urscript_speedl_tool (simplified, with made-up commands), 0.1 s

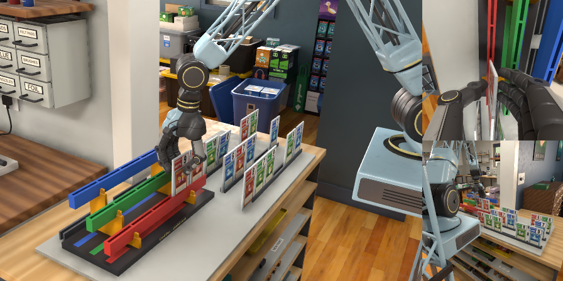R -55 569 1116, -8 100 5, -85 -10 52, 19, tips 0 -22 176, 30 21 178, 0 20 178, -30 20 178. Base. Camera 743, 2 40 92, 100 -5 0

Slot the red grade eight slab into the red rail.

speedl(in_tool([-0.018, 0.010, -0.234, 0.00, 0.00, 0.00]), a=5)
rq_move(219)
set_thumb([0.000, 0.000, 0.000])
set_index([0.000, 0.000, 0.000])
set_middle([0.000, 0.000, 0.000])
set_ring([0.000, 0.000, 0.000])
set_base([0.000, 0.000, 0.00])
